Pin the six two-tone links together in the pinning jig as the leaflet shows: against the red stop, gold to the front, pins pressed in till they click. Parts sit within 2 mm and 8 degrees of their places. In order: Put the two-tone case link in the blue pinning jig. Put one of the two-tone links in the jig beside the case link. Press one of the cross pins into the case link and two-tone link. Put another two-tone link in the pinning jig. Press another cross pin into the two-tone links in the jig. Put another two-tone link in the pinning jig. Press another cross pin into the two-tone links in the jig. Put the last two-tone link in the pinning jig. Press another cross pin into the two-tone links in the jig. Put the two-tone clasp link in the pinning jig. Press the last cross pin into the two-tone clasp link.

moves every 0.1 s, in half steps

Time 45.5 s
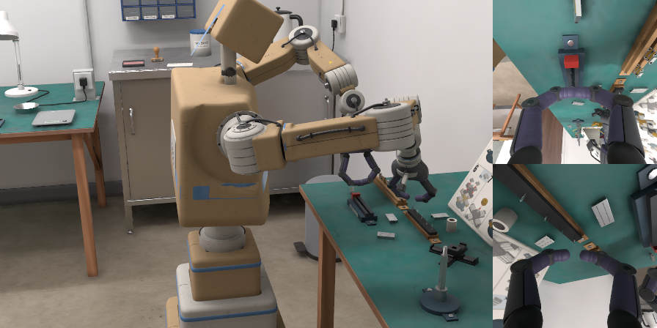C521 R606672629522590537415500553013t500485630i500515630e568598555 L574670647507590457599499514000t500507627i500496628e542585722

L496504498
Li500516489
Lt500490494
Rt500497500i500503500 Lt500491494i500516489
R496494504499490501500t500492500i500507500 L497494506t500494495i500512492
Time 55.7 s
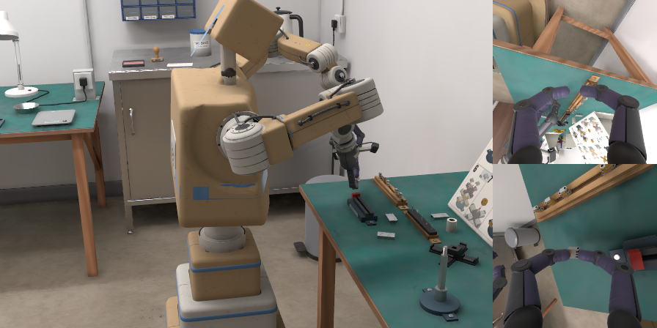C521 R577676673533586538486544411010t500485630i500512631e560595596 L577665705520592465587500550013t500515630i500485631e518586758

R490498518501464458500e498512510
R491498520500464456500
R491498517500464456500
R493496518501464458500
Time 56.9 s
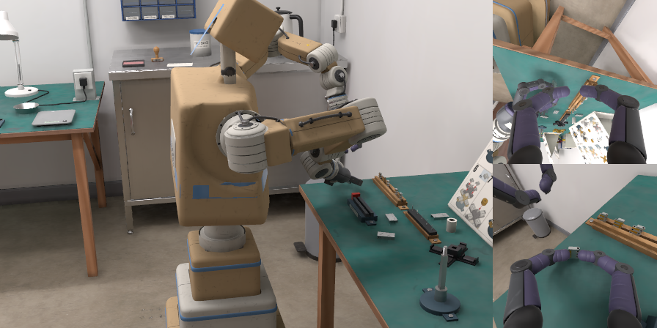C521 R574679685552547572577512437010t500485630i500512631e563607596 L577665705520592465587500550013t500515630i500485631e518585758

R499502499502474470500e499496499
R499498499502478476500e497496503
R499498499500486486500e501504499
R500498497
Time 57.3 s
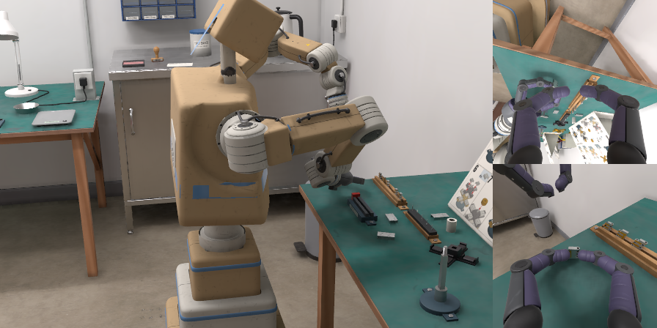C521 R574679685549540578585501447010t500485630i500512631e563607595 L577665705520592465587500550013t500515630i500485631e518585758

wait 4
R499496499
hold
hold
R499496499
hold
hold
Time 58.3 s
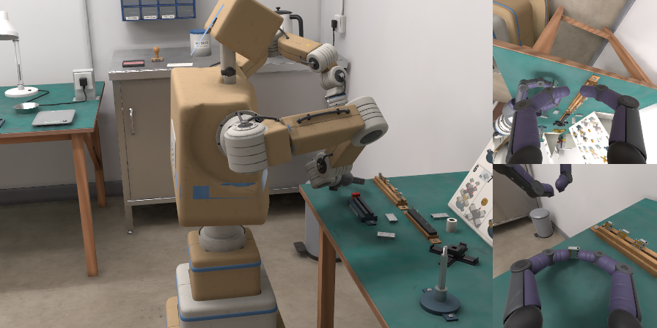C521 R574679685548539578585501447010t500485630i500512631e563607595 L577665705520592465587500550013t500515630i500485631e518585758

R499498499
hold
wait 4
R497502497506500497500e502518496
R497506497509500495500e500528503
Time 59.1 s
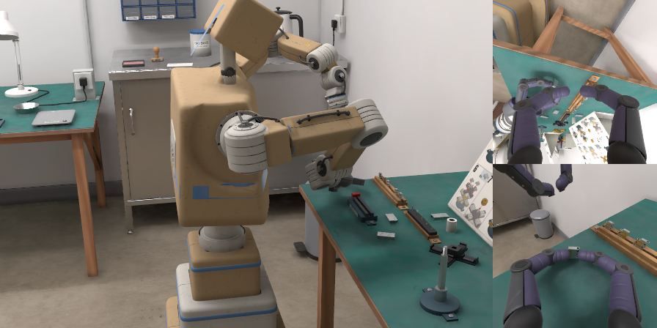C521 R574680685549537579585501447010t500485630i500512631e563608595 L577665705520592465587500550013t500515630i500485631e518585758

R499508496
R497506497e501520499
R499504499e503516494
R500502497e502508496
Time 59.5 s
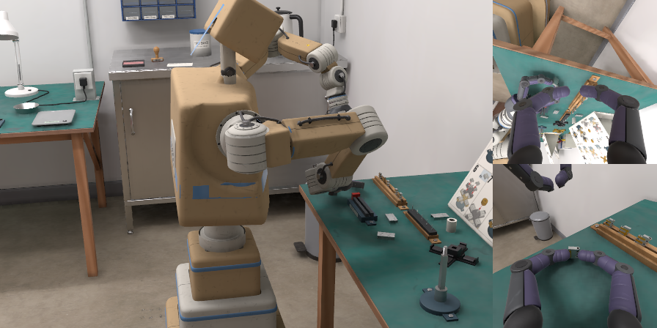C521 R574681685549536579585501447010t500485630i500512631e563612595 L577665705520592465587500550013t500515630i500485631e518585758

R499500499
hold
R497500497
hold
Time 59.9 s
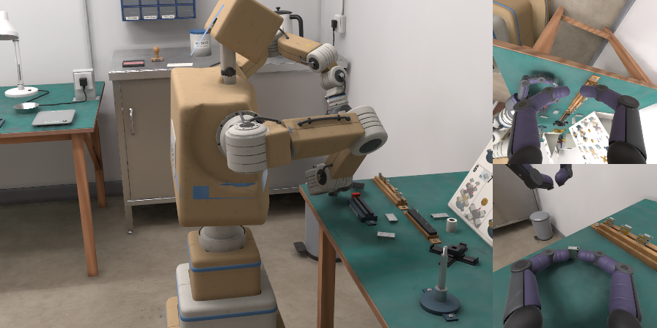C521 R574682685549535580585501447010t500485630i500512631e563613595 L577665705520592465587500550013t500515630i500485631e518585758

hold
R499498499t500506497i500490494
Rt500502499i500496498
Rt500499500i500501500
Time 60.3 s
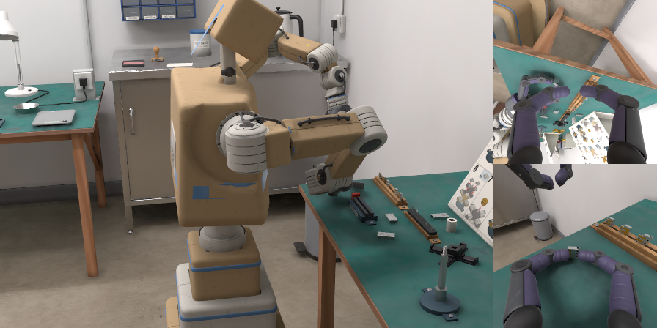C521 R574682685549535580585501447010t500485630i500512631e563613595 L577665705520592465587500550013t500515630i500485631e518585758

Rt500497500i500503500
Rt500494500i500506500
Rt500494500i500508500
Rt500497500
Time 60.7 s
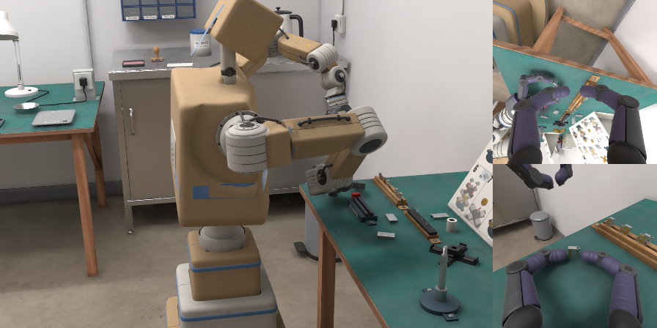C521 R574682685549536580585501447020t500480630i500517631e563613595 L577665705520592465587500550013t500515630i500485631e518585758

hold
hold
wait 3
R499494496
R497490494
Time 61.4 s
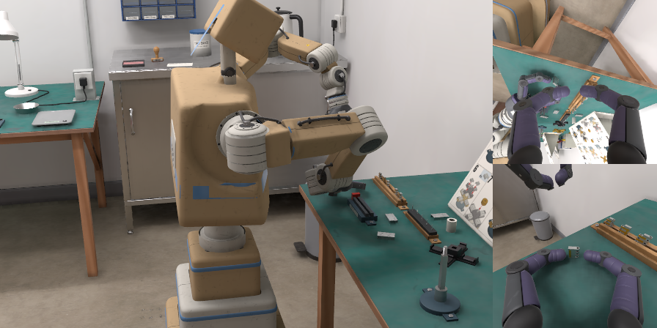C521 R574682685549535580585501447025t500479630i500520631e563613595 L577665705520592465587500550013t500515630i500485631e518585758

R496484493
R495480491501500501500
R493474490505504514500
R492470488511510529500
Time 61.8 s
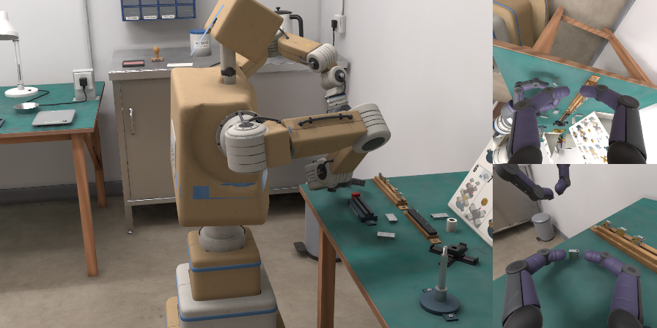C521 R573677683548537579583508445025t500479630i500520631e564610592 L577665705520592465587500550013t500515630i500485631e518585758

R492466488513514537500
R492462486513516543500
R499456479513518546500
R509452469514522547500 L497496497500498500500
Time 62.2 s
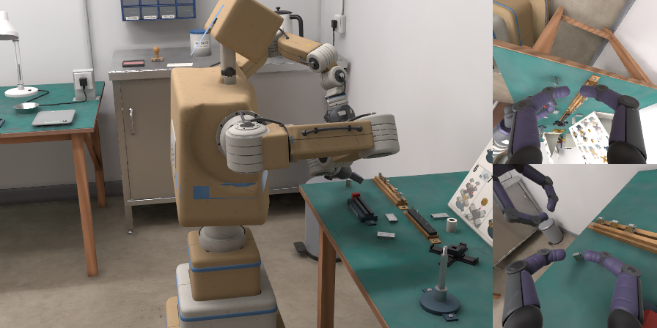C521 R572670680546544578569538438025t500479630i500520631e568612581 L577665705520592465587500550013t500515630i500485631e518585758

R521462455513526551500 L497498494
R529478447513530554500 L499498490501496499500
R535486444514534555500 L498498483501492499500
R537490446513536557500 L496498479500490500500
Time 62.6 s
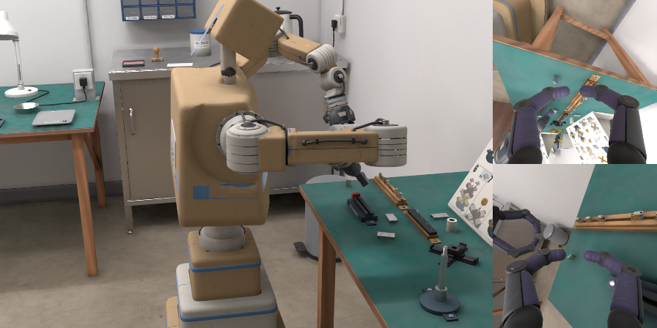C521 R579666669544553573533566432025t500479630i500520631e570612568 L577665703522592467585500553013t500515630i500485631e518585757

R537490446513540557500 L494500473500486500500
R535488444511544558500 L494502467500482500500
R534490446513548560500 L492502460500480500500
R537490446513552560500 L492502457500478500500
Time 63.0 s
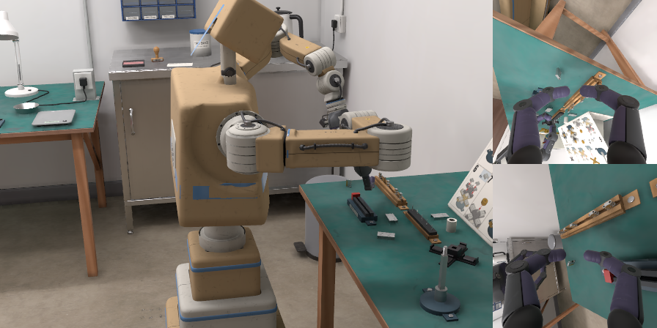C521 R586664657541564565480575437025t500479630i500520631e570610559 L576666696526592469577500564013t500515630i500485631e521585755

R537494446511556558500e498480480 L493504455500478500500
R537496446510558557500e500482480 L494506456500476500500
R538500447511558555500e498490480 L492514460500476500500
R538502447512560553500 L492522466500478500500
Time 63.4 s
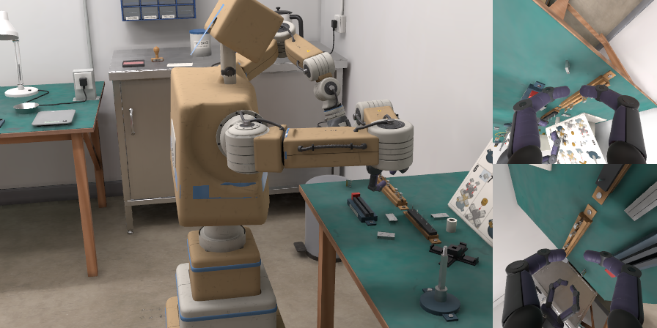C521 R595665646537575555430561463025t500479630i500520631e569607554 L575669687530592475564500576013t500515630i500485631e527584749

R538502447510562551500 L495526474499480499500
R538504447509564550500 L495528483499482499500
R538506447509564547500 L497524491501488499500
R534510451509562544500 L499520496501494499500
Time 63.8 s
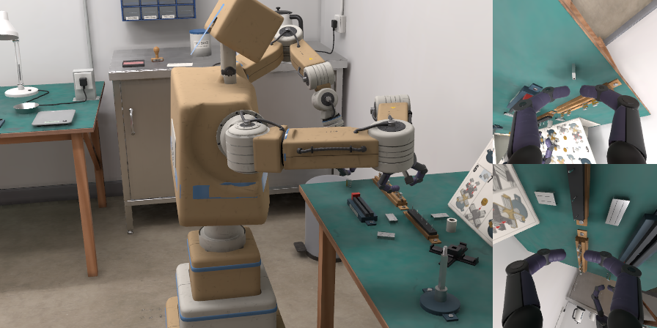C521 R603666635531584545406532506025t500479630i500520631e569607551 L575675684533592478556500583013t500515630i500485631e532587745

R526516461506560541500 L497514497
R518522475506558538500 L496510498500498500500
R509524486506554536500 L497504500
R503522492505548528500
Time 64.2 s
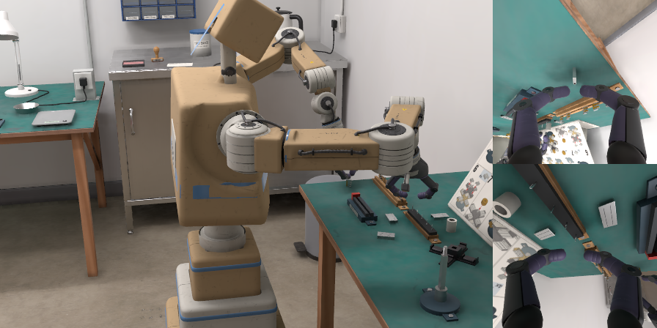C521 R606672629524589538411505545025t500479630i500520631e569609553 L575677684534592479555500584013t500515630i500485631e533588744

R502518496502532517500
R499512499
R497508500
R497504500
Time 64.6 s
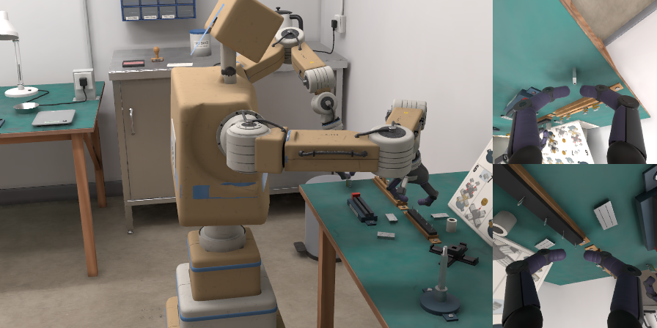C521 R606675629523590536415500553025t500479630i500520631e569611555 L575677684534592479555500584013t500515630i500485631e533588744

hold
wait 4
L499498501
hold
hold
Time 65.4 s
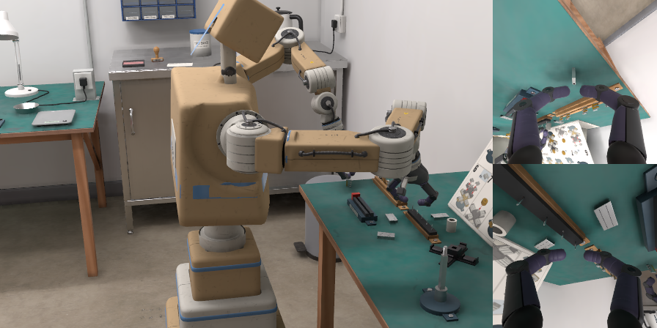C521 R606675629523590536415500553025t500479630i500520631e569611555 L575677684534592479555500584013t500515630i500485631e533588744

hold
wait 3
Rt500506500i500495500 L496504498
L494512497
Ri500495500 L496516498
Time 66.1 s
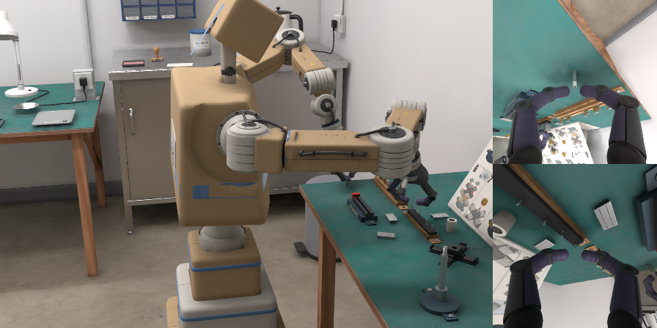C521 R606675629523590536415500553018t500483630i500517631e569611555 L574679684533592479555500584013t500515630i500485631e533589744

Rt500501499i500497499 L499518499
Rt500501500i500498500 L499514499e504508499
Rt500501499i500496498 L497508500e503504497
Rt500499500i500499500 L497502500
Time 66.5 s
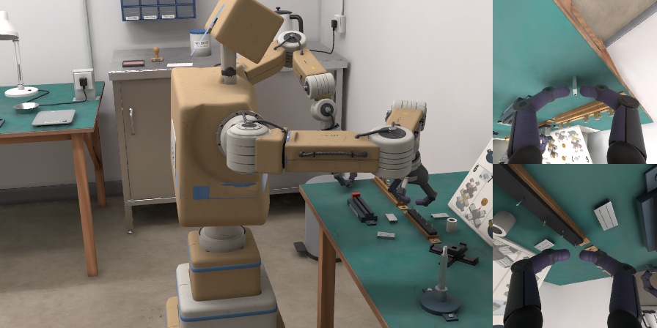C521 R606675630523590536415500553011t500485630i500513630e569611555 L574682684533592479555500584013t500515630i500485631e534591744

Rt500499500
Rt500500501
hold
Ri500501500
hold
Lt500496500i500505500
hold
Lt500496500i500505500
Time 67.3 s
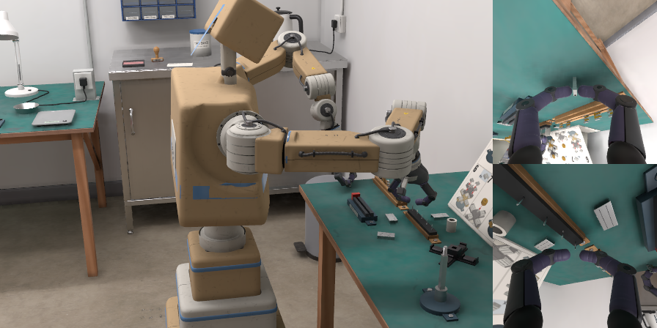C521 R606675630523590536415500553013t500485631i500514630e569611555 L574683684533592479555500584006t500512630i500489631e534591744

Lt500496500i500505500
Li500505500
Lt500501500i500501499
Lt500497497i500507495
Lt500492494i500514490
